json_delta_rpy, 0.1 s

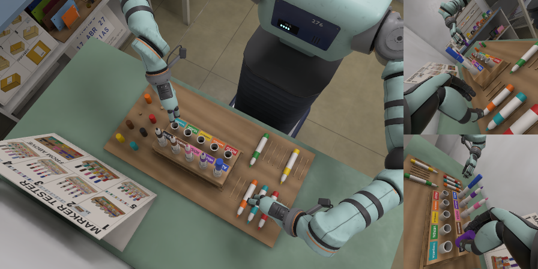R 509 -189 164, -1 0 -100, 66 75 -1, 14, tips 13 27 104, 18 53 106, 3 54 105. L 597 157 113, 1 -17 -99, -5 98 -17, 27, tips 12 -19 105, 17 -59 105, 3 -59 105. Base. Camera 747 77 922, -28 -20 -94, -54 84 -2

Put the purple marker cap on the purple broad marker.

{"right": {"position": {"x": 7.8, "y": 18.4, "z": 14.0}, "rotation": {"roll": -0.1, "pitch": 0.1, "yaw": -0.8}, "grip": 0.00}}
